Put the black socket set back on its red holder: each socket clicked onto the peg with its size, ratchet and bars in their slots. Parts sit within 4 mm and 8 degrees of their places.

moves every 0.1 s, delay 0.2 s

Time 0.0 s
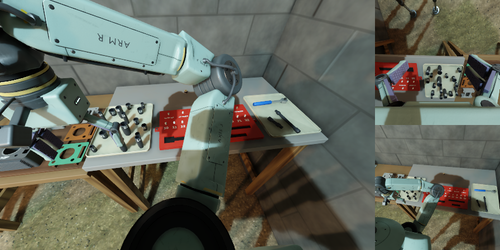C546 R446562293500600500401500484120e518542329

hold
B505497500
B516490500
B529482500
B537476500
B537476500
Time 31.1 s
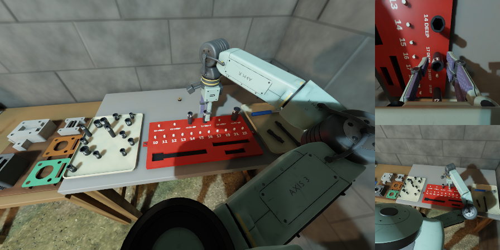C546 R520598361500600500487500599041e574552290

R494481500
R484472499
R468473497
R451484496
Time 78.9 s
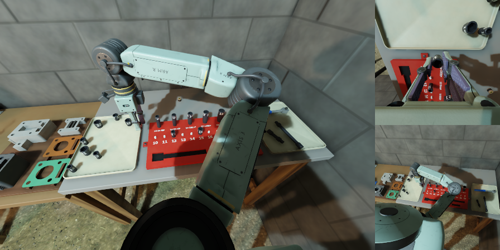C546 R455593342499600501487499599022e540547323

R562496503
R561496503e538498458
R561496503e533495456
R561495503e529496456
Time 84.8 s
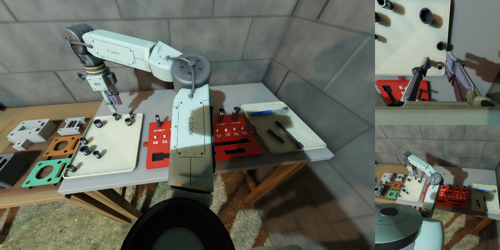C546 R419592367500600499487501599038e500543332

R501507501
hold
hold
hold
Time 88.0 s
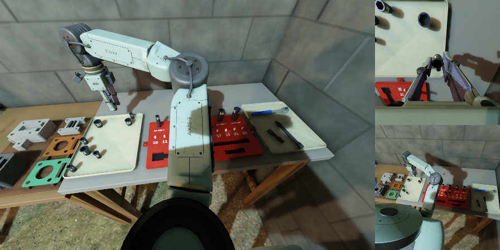C546 R424587367499600501487499599023e509540330

R562500489
R560500489
R561500488
R562500488
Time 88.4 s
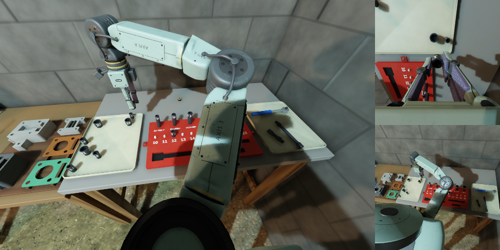C546 R445585363500600501487499599023e527539325

R563500489
R561500489
R560500489
R561500489
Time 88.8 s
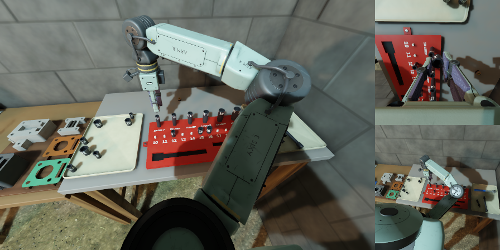C546 R475584358500600501487499599023e553541310

R562500489
R561500489
R561500489e529510460
R560503489e526511460
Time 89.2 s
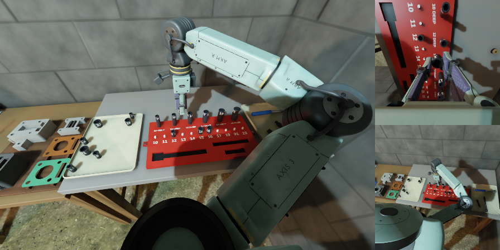C546 R501584353500600501487499599023e569546294

R561507489e521502455
R551517491e516501460
R534530494e513511473
R517534497e509516488
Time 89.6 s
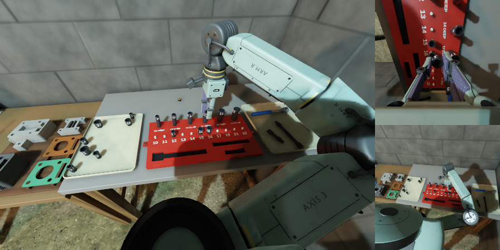C546 R523586349500600500486500599023e577549280

R506527499
R501515499
R499506500
hold
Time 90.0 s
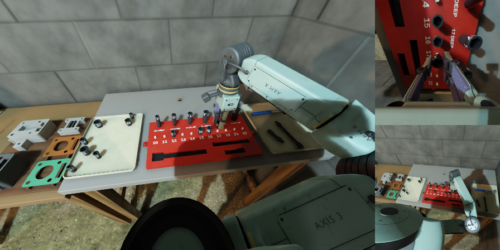C546 R533598347500600500487500599023e581554272

hold
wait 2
R500503500
R500506500
R500508500
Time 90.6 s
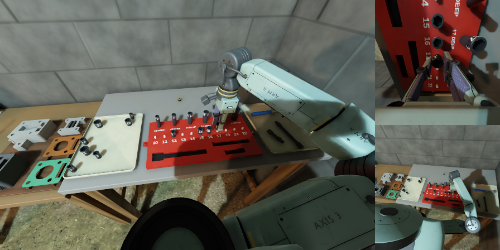C546 R533599347500600500487500599023e581555273

R500509500
R500510500
R500510500
R500509500
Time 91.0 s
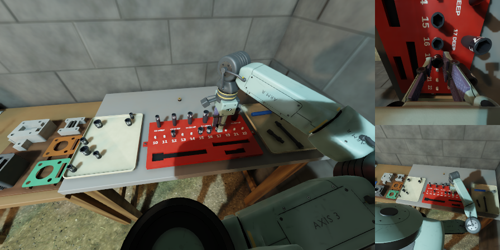C546 R533602347500600500487500599023e582556273

hold
hold
R500502500
R500499500
R500498500
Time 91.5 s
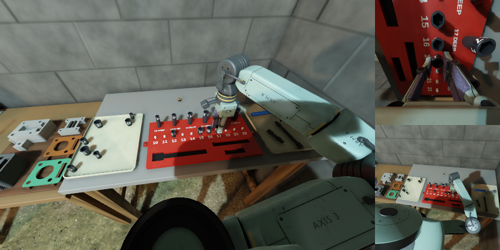C546 R533604347500600501487499599023e582557273

hold
hold
R500498500500500500514
R500498500500500500512
hold
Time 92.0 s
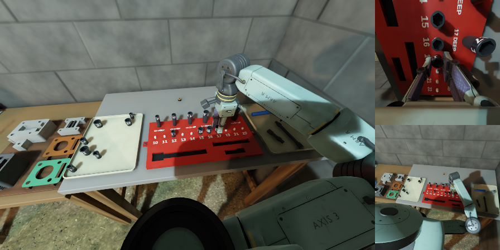C546 R533603347500600500487500599023e582556272

hold
R500497500
R500490500
R494481499
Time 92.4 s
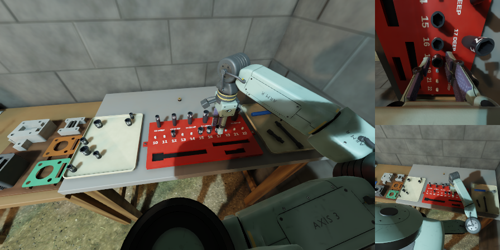C546 R533603347500600500487500599036e582556272

R485472496
R470474492
R454487489
R445498487
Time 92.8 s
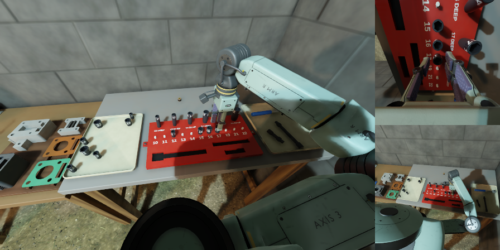C546 R530595346500600500487500599036e580552273

R441501485
R441502484
R440503484
R440503485e477498539
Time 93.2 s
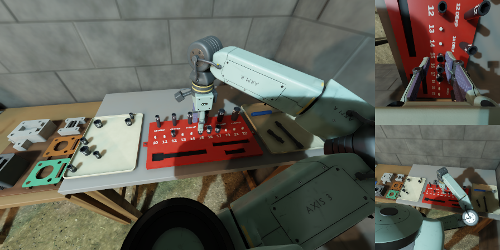C546 R508592341501600500487500599036e575546282

R440502485e473499542
R440502485e468504546
R442502486e463502544
R441503486e458500541
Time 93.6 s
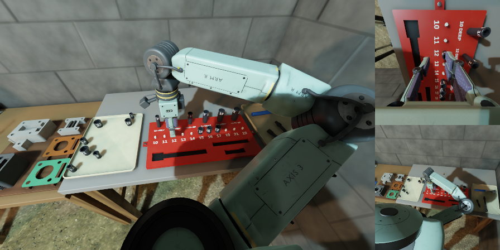C546 R483593334501600500486500599036e564542298

R442502486e454504540
R440502484e449502537
R441502485e445507536
R442501486e444506530
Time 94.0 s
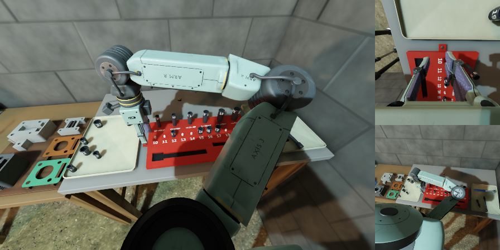C546 R454594327501600500487500599036e540543320

R440502485
R446503486
R452503488e451504512
R464506491e462516513
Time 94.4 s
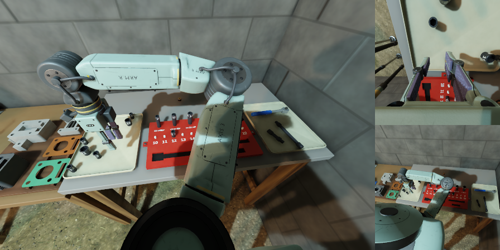C546 R432595321501600500487501599036e521543329

R480511495e479516509
R494511499
hold
R500501501
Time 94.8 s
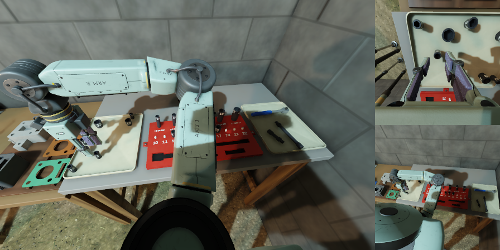C546 R416598317501600500487500599036e504548334

hold
hold
hold
R500507500
R500514500
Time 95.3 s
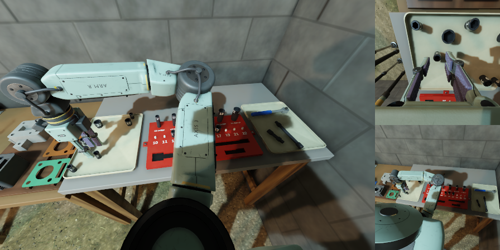C546 R416599317500600500487500599036e504548334

R500517499
R500516499
R500510500
hold
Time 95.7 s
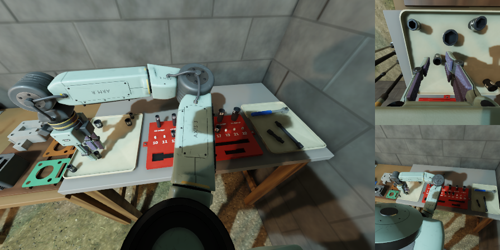C546 R416605317500600500487500599036e504551335

hold
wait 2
R500500500500500500465
hold
hold
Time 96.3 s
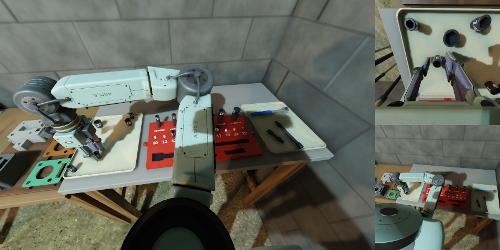C546 R416606317500600500487500599036e505551335

hold
hold
hold
hold
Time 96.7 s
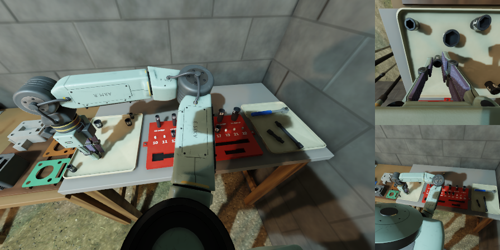C546 R416606317500600500487500599019e505551335

hold
hold
hold
R500496500
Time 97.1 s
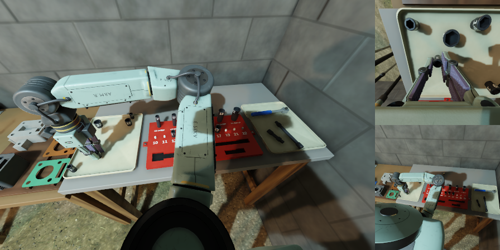C546 R416606317500600500487500599018e505551335

R500489500
R508481503
R522476507
R538477512
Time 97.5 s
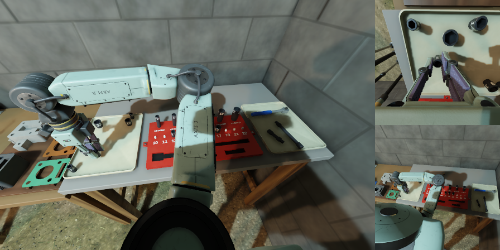C546 R417602317500600500487500599018e506549334

R550485515
R558491518
R559494519
R560494519
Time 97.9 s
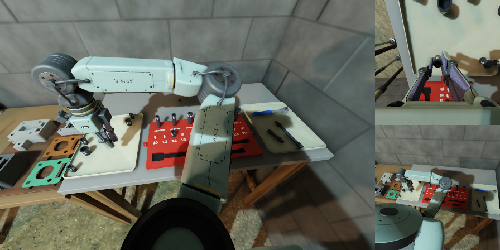C546 R437595324499600500487500599018e527549329

R560494518e554497468
R561493519e552497464
R560493519e546499463
R560494519e542497460
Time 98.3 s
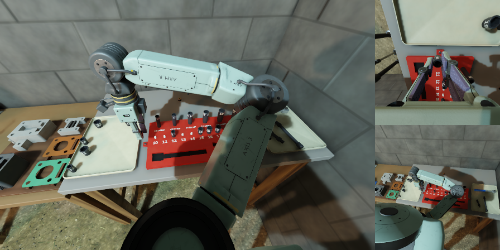C546 R463592332500600500487500599018e550550317

R561493519e538498459
R554501517e531496461
R543516514e523502470
R527524509
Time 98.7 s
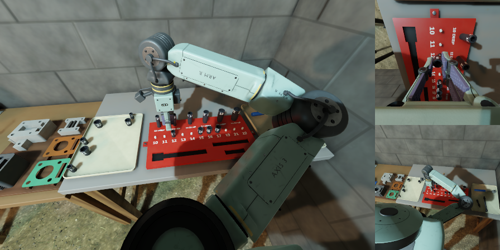C546 R485589339499600500487500599018e563550304

R511523504
R502515501
hold
R500501500
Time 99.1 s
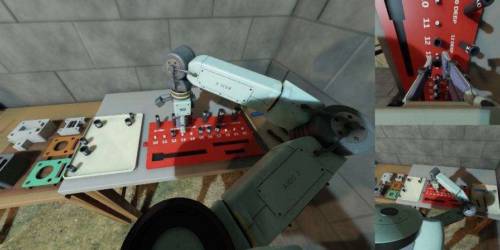C546 R495598342500600500487500599018e571553296

hold
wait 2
R500503499
R500507499
R500509500
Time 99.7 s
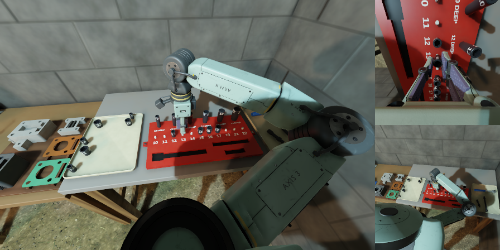C546 R495600342500600500487500599018e571554296

R500509500
R500509500
R500510500
R500509500
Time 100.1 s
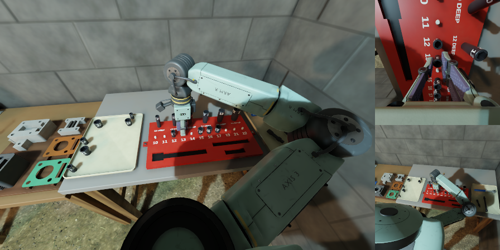C546 R495603342500600500487500599018e571556296

hold
hold
R500502500
R500499500
hold
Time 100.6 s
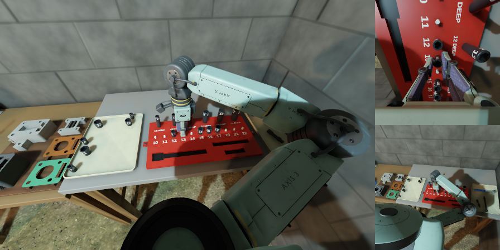C546 R495604342500600500487500599018e572556296

hold
R500499500500500500526
hold
hold
hold
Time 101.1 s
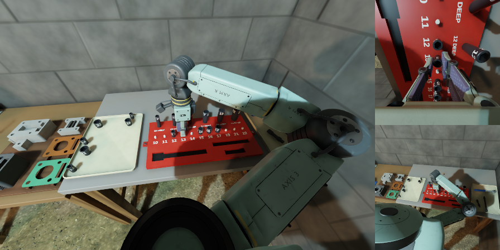C546 R495603342500600500487500599018e572556296

hold
hold
hold
hold
